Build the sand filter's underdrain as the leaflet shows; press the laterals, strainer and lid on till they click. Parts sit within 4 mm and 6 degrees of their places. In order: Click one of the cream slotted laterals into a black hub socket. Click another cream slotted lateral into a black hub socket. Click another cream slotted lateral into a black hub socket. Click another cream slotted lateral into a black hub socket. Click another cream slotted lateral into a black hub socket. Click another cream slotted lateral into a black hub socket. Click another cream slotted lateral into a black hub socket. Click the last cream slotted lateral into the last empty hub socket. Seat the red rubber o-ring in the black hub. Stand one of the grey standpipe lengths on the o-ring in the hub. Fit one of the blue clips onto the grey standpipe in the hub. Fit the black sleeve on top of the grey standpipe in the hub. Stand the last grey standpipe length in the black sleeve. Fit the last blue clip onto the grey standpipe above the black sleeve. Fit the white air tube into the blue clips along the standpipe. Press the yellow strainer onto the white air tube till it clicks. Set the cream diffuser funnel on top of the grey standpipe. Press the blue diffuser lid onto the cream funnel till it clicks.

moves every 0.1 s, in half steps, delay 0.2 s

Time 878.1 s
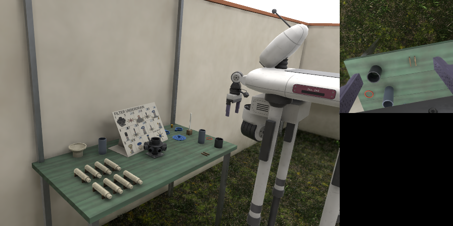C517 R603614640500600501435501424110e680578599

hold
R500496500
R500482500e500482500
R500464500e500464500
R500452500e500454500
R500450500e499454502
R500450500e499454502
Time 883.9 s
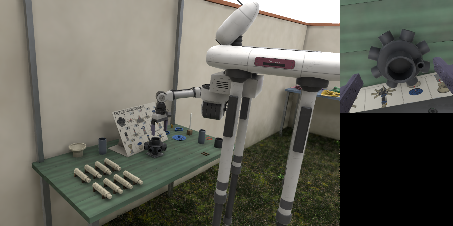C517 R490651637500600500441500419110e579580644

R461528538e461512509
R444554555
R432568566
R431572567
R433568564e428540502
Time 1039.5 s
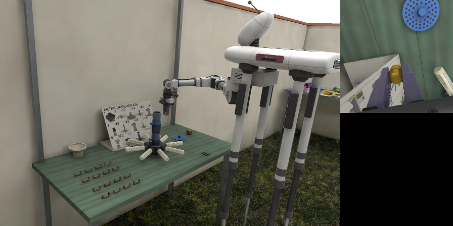C517 R497642713500600501573501432018e585578731

R471442382e438468477
R471440382e437468473
R472442380e433468468
R472442383e427468460
R471440382e426466454
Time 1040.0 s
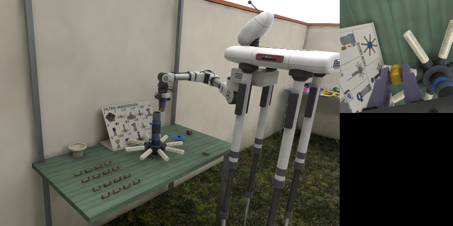C517 R488625678500600501573501432018e568569724

R471440382e427464447
R472442383e428464440
R472444383e429470435
R474460390e434476435
R477482403e443486440
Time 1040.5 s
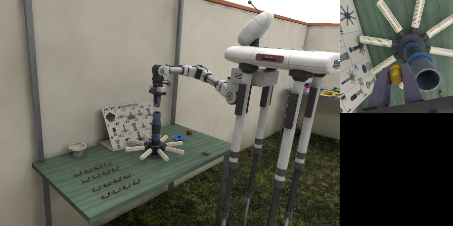C517 R481610649499600501573501432018e549560709

R482520428e456504456
R487550453
R494556476
R498544490
R498524499
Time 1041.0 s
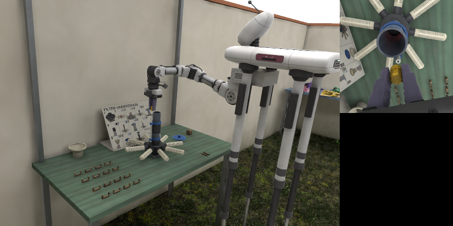C517 R477616632500600501573501432018e538562698

hold
hold
hold
R502512501
R502526501
R500528500
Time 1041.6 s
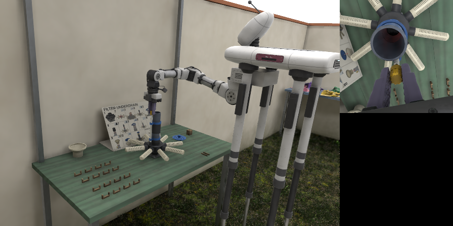C517 R477619632499600500573501432018e537564699

R500522500
R500520500e500500500
R500520500e500500500
R500520500
R500522500
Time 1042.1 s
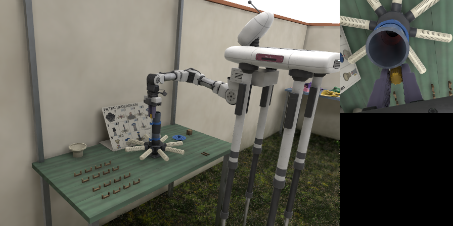C517 R477626632499600501573501432018e537566699

R502524501
R499530502
R499530502
hold
R500522503
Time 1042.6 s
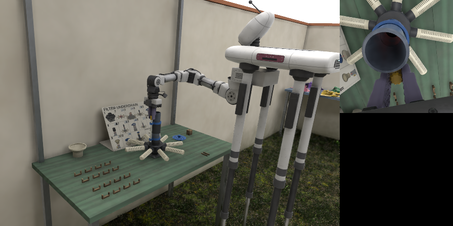C517 R477627632498600500573501432018e537567699

R500516503
R502508501
R502502501
R502500501
hold
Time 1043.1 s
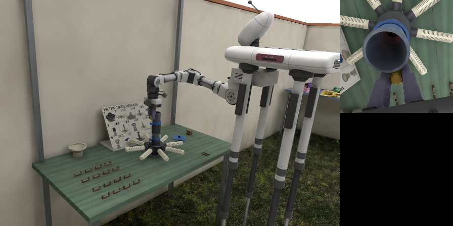C517 R477627632499600500573501432018e537567700

hold
R500500500
R500500500500500500513
hold
R500498500
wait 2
R500498500
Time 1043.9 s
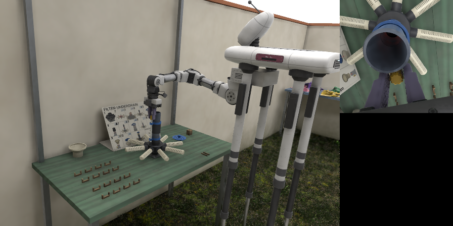C517 R477627632499600500573501432031e537567700

R500496500
R500482500
R499464502
R501442508497500500500e512472505
R502430520495502503500e523466514
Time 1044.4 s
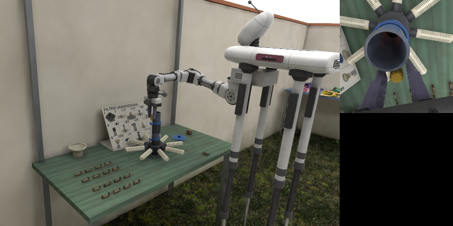C517 R477624632499600500573501432031e537566699

R501442545486506507500e543484542
R504462571480508509509
R505476598471510513500
R506482612467510514500
R505482619464512515500e601558576
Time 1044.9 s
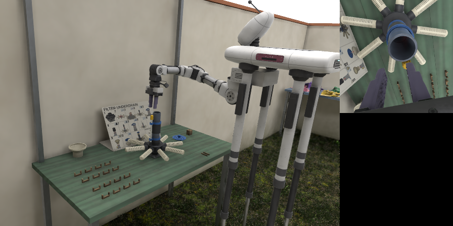C517 R477610644493599489570497429031e551565713

R503482618464512515500e601560563
R503482618464512515500e588560547
R505482619463510513500e580562535
R507482620464510512500
R504480620464510512500
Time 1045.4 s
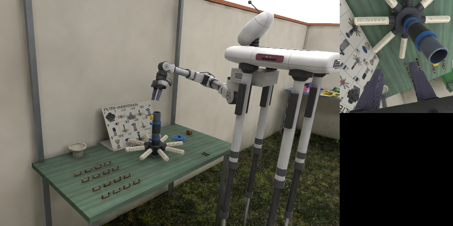C517 R479606675477588459564481425040e576581728

R505480619463510510500
R505482619463508510500e522542502
R506490617463508510500e513530500
R506504612465508510500
R504530595471506507500
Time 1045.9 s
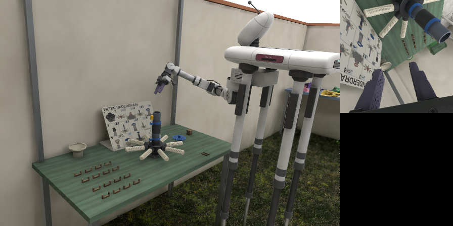C517 R481601711464564432560460431040e585594730

R502556575476504504500
R501576548485502503500
R499586526493502502500e498540490
R499588510e502538491
R500588503e503540490
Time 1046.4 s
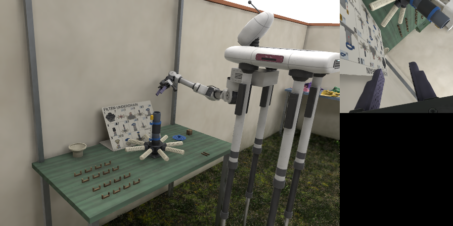C517 R482616728459548422560450438040e582605728

R500590500500500500500e501538490
R498588499e497536487
R498588499e496534486
R500588500e493532486
R500586500e492530485
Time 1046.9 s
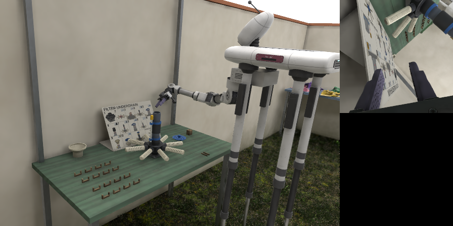C517 R482637729459547422560450438040e582615725

R500582500
R500564500
R499542502
R499520502
R500506500
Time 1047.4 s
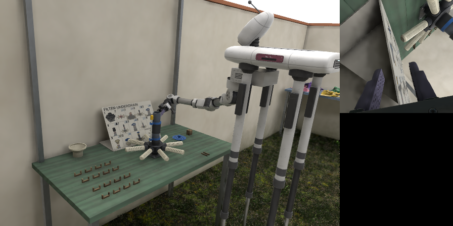C517 R482658728459547422560450438040e579621721

R500500500
hold
R498502499
R493508489
R488514477
R484520466
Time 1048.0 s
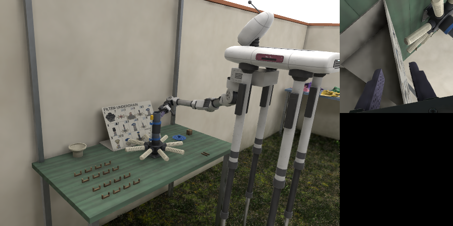C517 R482660728459548422560450438040e579622720

R481524463
R483522467
R486518476
R493510486e497502500
hold
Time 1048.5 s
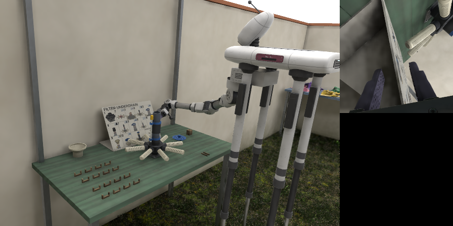C517 R477666719459547422560450438040e578627718

hold
R500498500500500500460
hold
hold
hold
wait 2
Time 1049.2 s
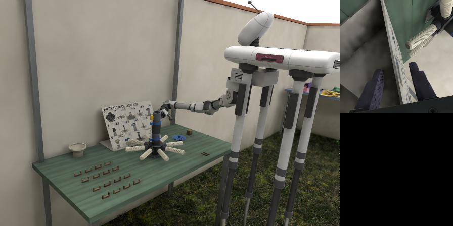C517 R477666719459548422560450438034e578626718

hold
hold
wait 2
R508498496500498500500
R516496490500494500500
R519498487500492500500
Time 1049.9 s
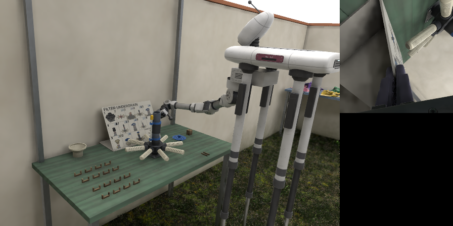C517 R477666719459548422560450438003e579627718

R516502487500492500500
R512504492
R505502497
R501502498497498500500
hold
